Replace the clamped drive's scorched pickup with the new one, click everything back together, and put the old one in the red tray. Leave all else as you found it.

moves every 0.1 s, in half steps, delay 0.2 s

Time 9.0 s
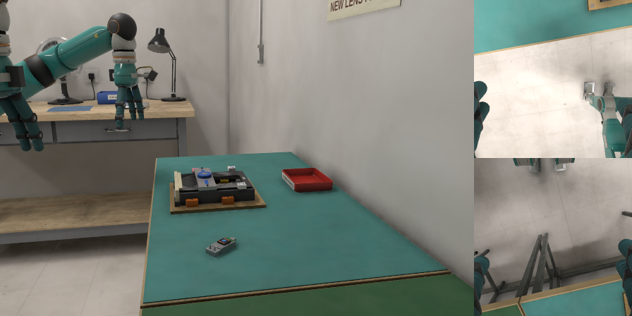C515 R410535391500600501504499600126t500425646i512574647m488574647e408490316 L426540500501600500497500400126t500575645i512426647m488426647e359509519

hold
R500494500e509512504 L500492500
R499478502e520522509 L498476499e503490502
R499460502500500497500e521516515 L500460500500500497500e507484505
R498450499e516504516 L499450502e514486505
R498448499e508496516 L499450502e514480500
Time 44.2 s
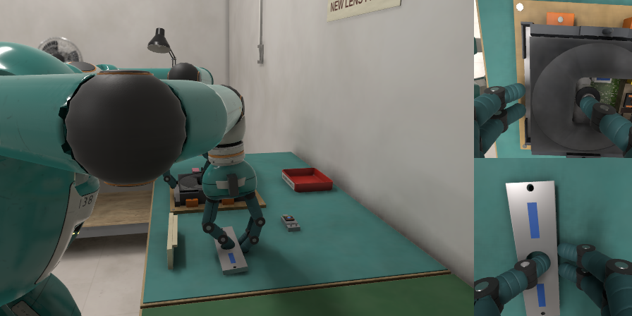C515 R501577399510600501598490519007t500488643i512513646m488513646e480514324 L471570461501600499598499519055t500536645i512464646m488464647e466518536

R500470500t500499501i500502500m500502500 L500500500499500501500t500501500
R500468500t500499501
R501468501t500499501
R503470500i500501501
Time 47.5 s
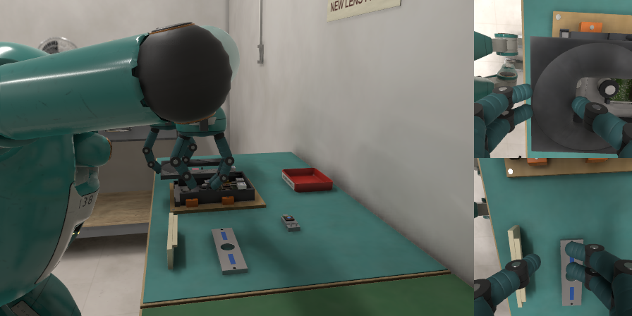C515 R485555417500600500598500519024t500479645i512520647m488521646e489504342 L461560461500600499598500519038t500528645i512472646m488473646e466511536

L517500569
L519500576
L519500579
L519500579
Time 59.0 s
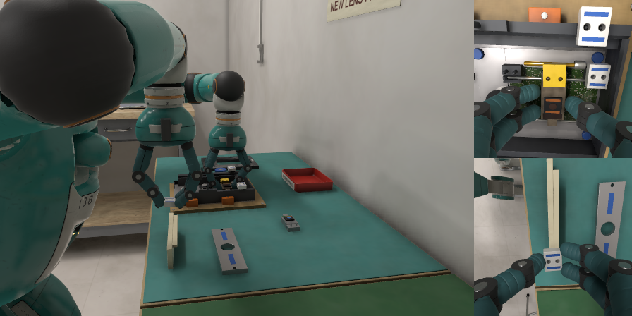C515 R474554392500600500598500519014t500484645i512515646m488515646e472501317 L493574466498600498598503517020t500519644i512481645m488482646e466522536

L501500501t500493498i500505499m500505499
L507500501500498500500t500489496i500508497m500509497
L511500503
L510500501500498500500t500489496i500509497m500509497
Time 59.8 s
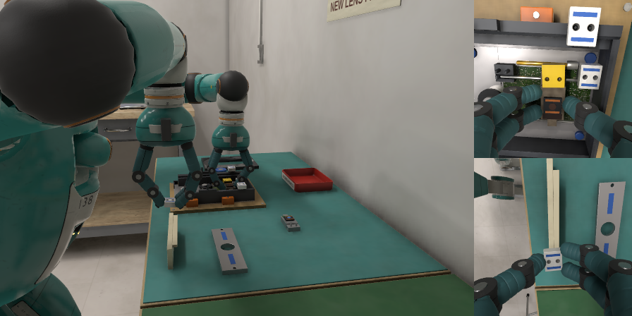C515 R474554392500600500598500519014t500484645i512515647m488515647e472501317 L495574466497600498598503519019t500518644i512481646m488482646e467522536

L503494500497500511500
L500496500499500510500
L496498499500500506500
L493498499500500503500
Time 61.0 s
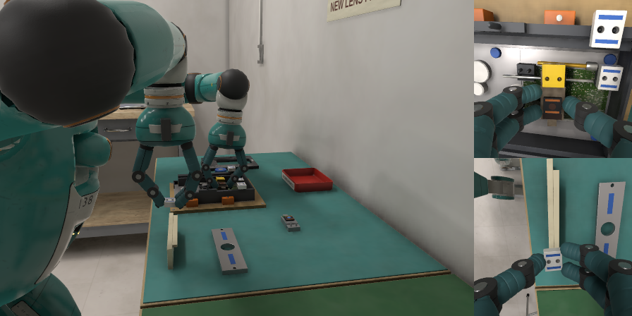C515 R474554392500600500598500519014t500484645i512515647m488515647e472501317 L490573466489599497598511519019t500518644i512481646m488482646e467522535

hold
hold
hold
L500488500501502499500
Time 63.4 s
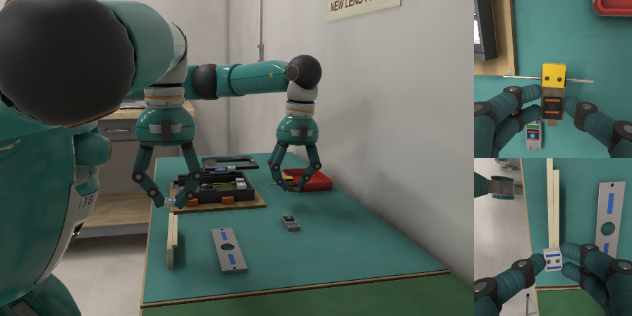C515 R474554392500600500598500519014t500484645i512515647m488515647e472501317 L531569445495600501598505517019t500518644i512481646m488482646e481518497

L496528499
L490514499
L483504498
L483502498
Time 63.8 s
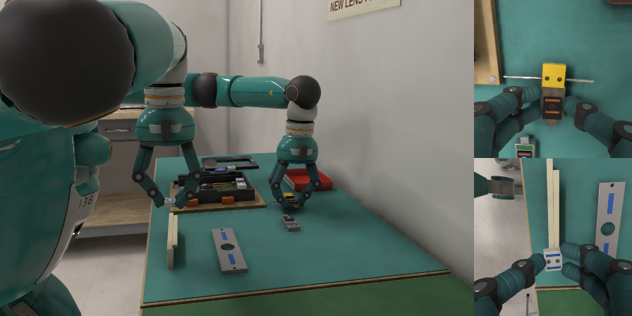C515 R474554392500600500598500519014t500484645i512515647m488515647e472501317 L531577445495600500599504517019t500518644i512481646m488482646e481521498

L489504497
hold
L497504500
hold
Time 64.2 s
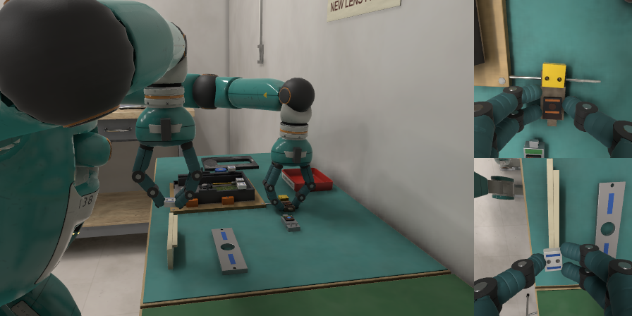C515 R474554392500600500598500519014t500484645i512515647m488515647e472501317 L528577444496600500598504517019t500518644i512481646m488482646e481522500

hold
Lt500495499i500504499m500505499
Lt500499500i500501500m500501500
Lt500502500i500499500m500499500
Lt500503500i500497500m500497500
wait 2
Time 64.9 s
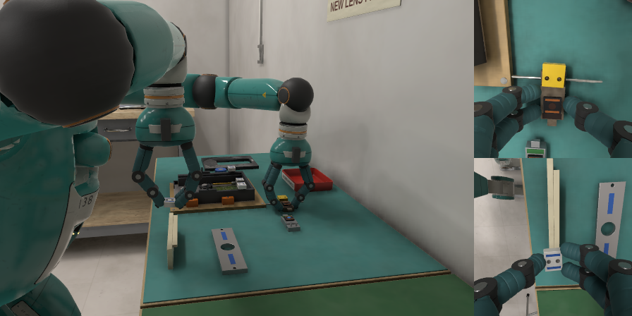C515 R474554392500600500598500519014t500484645i512515647m488515647e472501317 L528577444496600500599504517022t500519644i512480646m488480646e481522500

L500496500
L500482500t500503501
L500474503
L499476507497498500500t500502500m500499500
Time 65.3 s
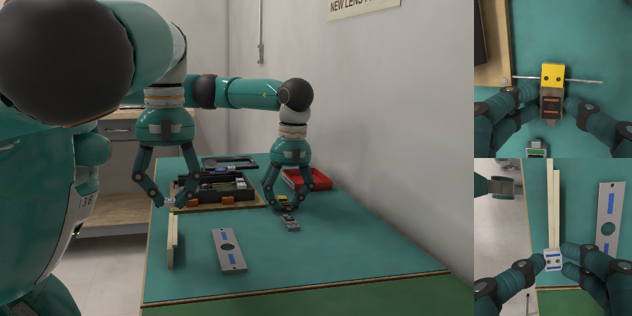C515 R474554392500600500598500519014t500484645i512515647m488515647e472501317 L527576444496600500599504517025t500521644i512478646m488479646e481521500

L498484517493498499500t500502500
L496494527490498496500i500499500
L494500530490498496500m500499500
L495500528489498497500
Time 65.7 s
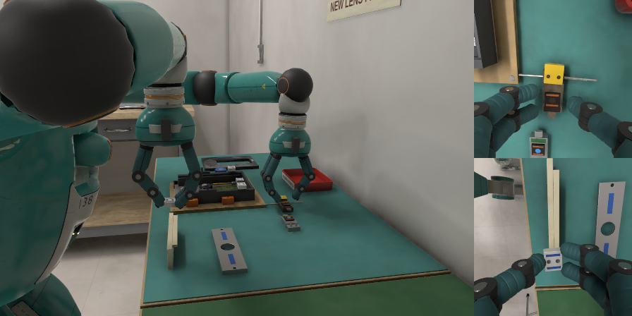C515 R474554392500600500598500519014t500484645i512515647m488515647e472501317 L527572447497600496598504518028t500523645i512478646m488478646e480520506

L496500521491498497500
hold
hold
hold
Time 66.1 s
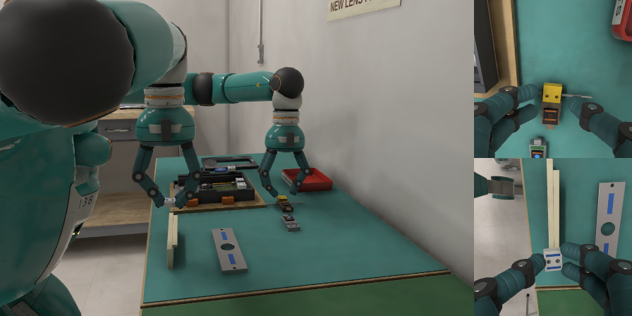C515 R474554392500600500598500519014t500484645i512515647m488515647e472501317 L526572452500599490598502519029t500524645i512477646m488477646e477521514

hold
L499506499499502501500
L499514499
Ri500496499m500494498 L499516499
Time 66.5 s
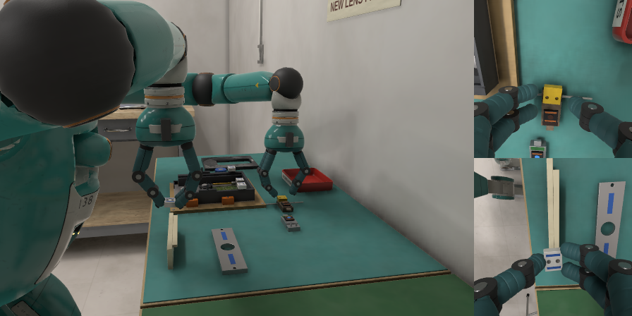C515 R474554392500600500598500519014t500484645i512515647m488515647e472501317 L526572452499599490598503519030t500524645i512477646m488477646e477522514

L499514499
hold
hold
hold
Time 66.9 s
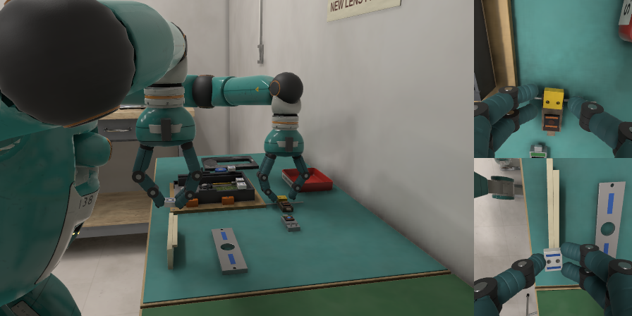C515 R474554392500600500598500519014t500485645i512516647m488515646e472501317 L526575451499599489598503518030t500524645i512477646m488477646e477523514

Lt500493500i500504500m500504500
Lt500491500
Lt500497500i500504500m500504500
Lt500497500i500504500m500504500
Li500504500m500504500
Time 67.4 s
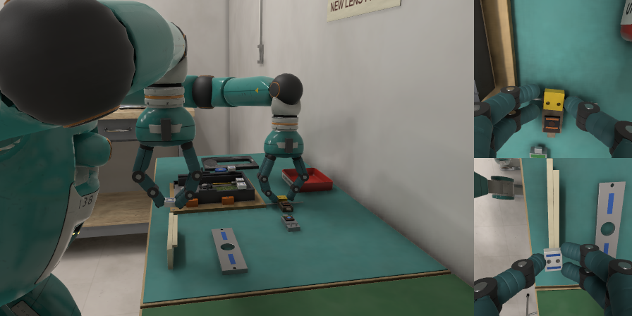C515 R474554392500600500598500519014t500485645i512516647m488515646e472501317 L526575451499599489598503518022t500518645i512480646m488480646e477523514

Li500504500m500504500
Li500501499m500501499
Lt500495498i500503498m500503498
Lt500492497i500505498m500505498
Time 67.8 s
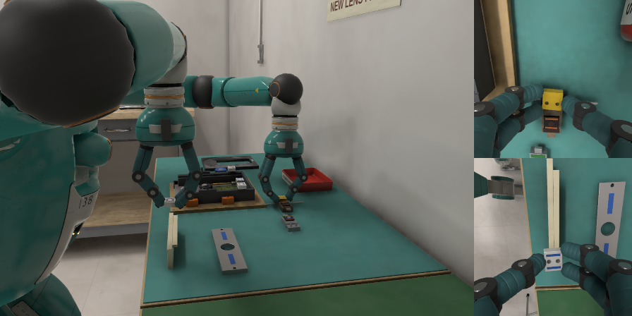C515 R474554392500600500598500519014t500485645i512516647m488515646e472501317 L526575451499599489598503518017t500517645i512483647m488483647e477523514

hold
L500496500m500506499
L500490500i500506499
L500482500
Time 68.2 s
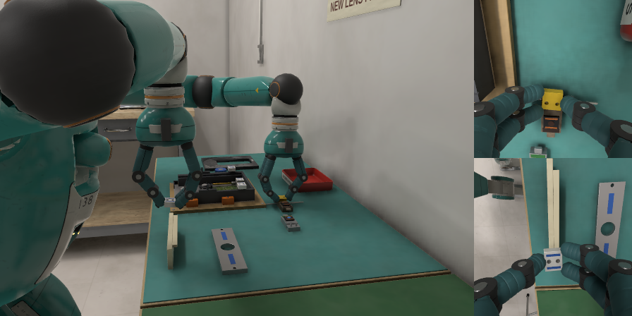C515 R474554392500600500598500519014t500485645i512516647m488515646e472501317 L526575451499599489598503518016t500516645i512483646m488483646e477523514

L500476500t500493497m500506498
L500478500
Lt500496499i500504499m500504499
Lt500498500i500503499
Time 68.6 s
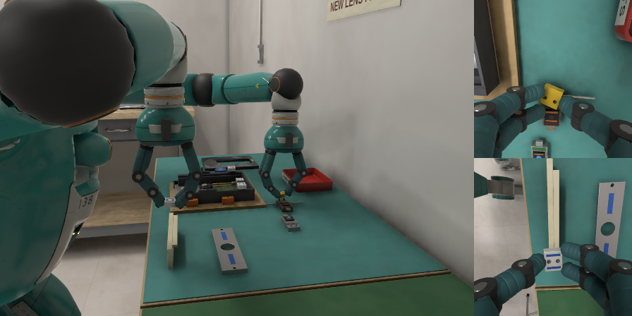C515 R474554392500600500598500519014t500485645i512516647m488515646e472501317 L526571451499599489598503518006t500511643i512487645m488488645e478521514

Lt500505503i500498501m500497502
Lt500507503i500497502
L500496500
L500496500500502500500i500498501
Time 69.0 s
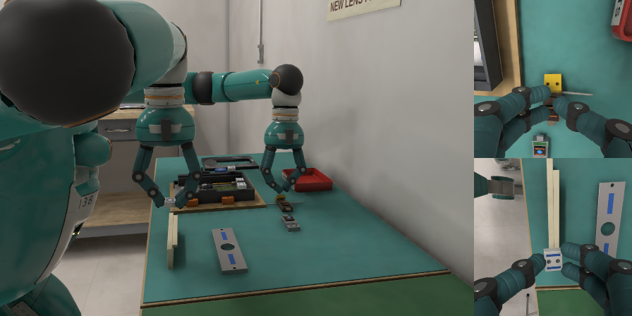C515 R474554392500600500598500519014t500485645i512516647m488515646e472501317 L526570452499599489598503518005t500511644i512489645m488488646e478521514

hold
hold
L500500500t500506500i500494500m500493500
Lt500510500i500489500m500489500
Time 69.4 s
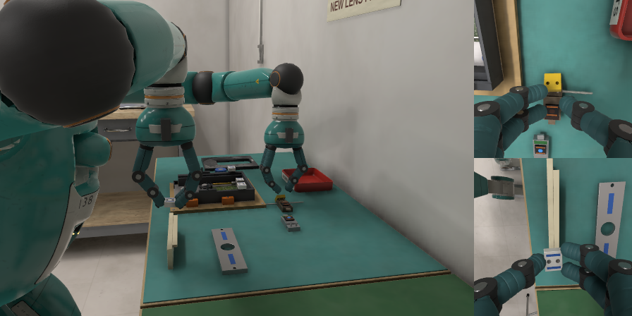C515 R474554392500600500598500519014t500485645i512516647m488515646e472501317 L526569452499599489598503517012t500515645i512486647m488486646e478520514

hold
hold
hold
hold
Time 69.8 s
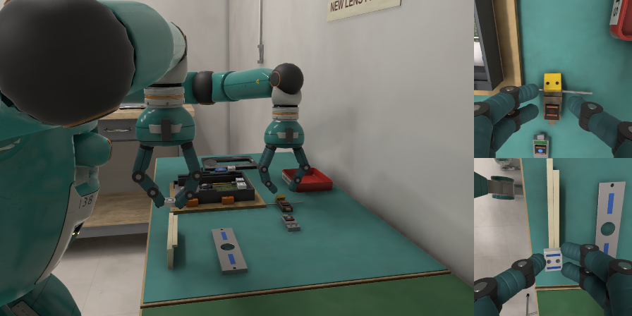C515 R474554392500600500598500519014t500485645i512516647m488515646e472501317 L526569452499599489598503517031t500525645i512476647m488476647e478520514

L500500497
L503502489504500501500
L502504480507500501500
L504504476508498500500
L504504476510498501500
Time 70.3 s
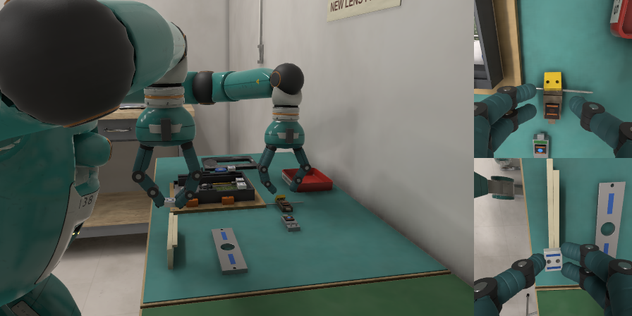C515 R474554392500600500598500519014t500485645i512516647m488515646e472501317 L526570450498600491598503517033t500525645i512475647m488476647e479520510

L502506477510500501500
L502504480508500500500
L501502490
hold
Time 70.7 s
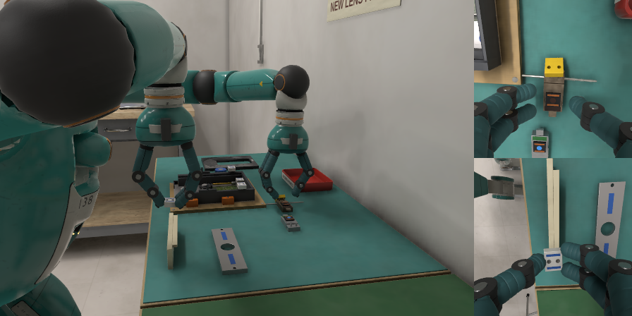C515 R474554392500600500598500519014t500485645i512516647m488515646e472501317 L527571445497600498598503518033t500525645i512475647m488476647e480519502

hold
hold
L501512499
L503526500500498500500
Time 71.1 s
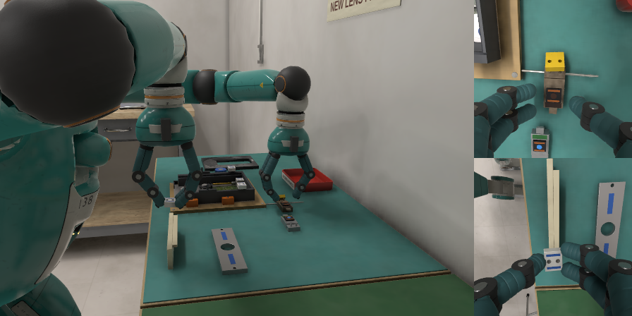C515 R474554392500600500598500519014t500485645i512516647m488515646e472501317 L527571444498600499598502518033t500525645i512475647m488476647e480519502

L501530501
L500524500
L500514500
hold
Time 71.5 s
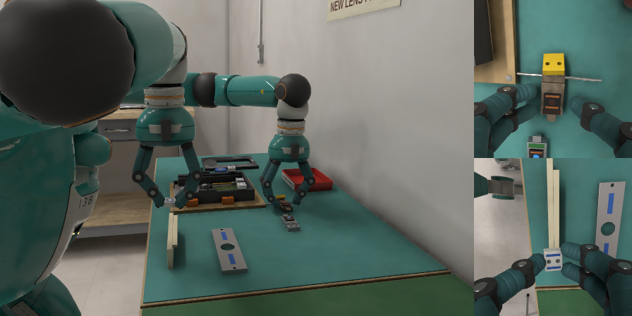C515 R474554392500600500598500519014t500485645i512516647m488515646e472501317 L527576444497600499598503519033t500525645i512475647m488476647e480522502

L500504500t500501501
hold
Lt500498501i500505500m500504500
L500502500t500490500i500512500m500511500
L500500500500500503500t500497499i500503499m500502499
Lt500491497i500506498m500506498
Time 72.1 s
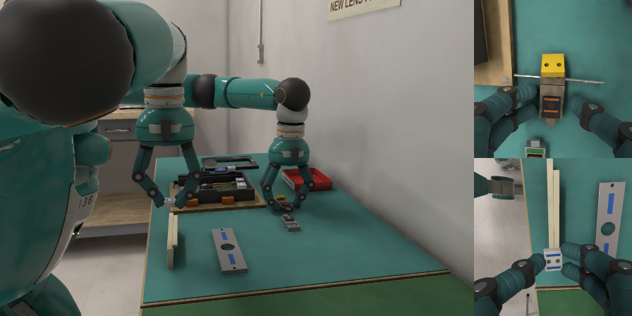C515 R474554392500600500598500519014t500485645i512516647m488515646e472501317 L527577444498600499598502519029t500524646i512478647m488478647e480522502

L497500500t500487496i500509497m500509497
Lt500487496i500510497m500510497
Lt500489496
Li500510497
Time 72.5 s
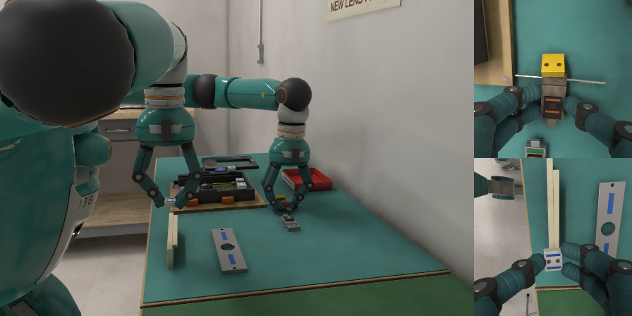C515 R474554392500600500598500519014t500485645i512516647m488515646e472501317 L527577444497600499598503519019t500518645i512482646m488482646e480522501

L501500499
L503500494
L503500491
L504500490
